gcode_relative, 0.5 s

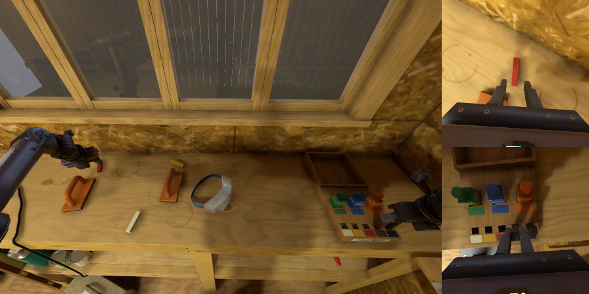R 385 -541 1098, 26 0 -97, -2 -100 0, 16. L 650 568 1064, 42 17 -89, 40 -92 1, 34. Base. Head 0 43. Camera 138 0 1646, 73 0 -68, 0 -100 0

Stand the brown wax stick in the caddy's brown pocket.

T1 G91 G1 X0.0 Y0.1 Z-18.0 A0.0 B0.0 C0.0 S12.8
T2 G91 G1 X7.0 Y4.0 Z-32.9 A-0.2 B1.0 C0.0 S34.4
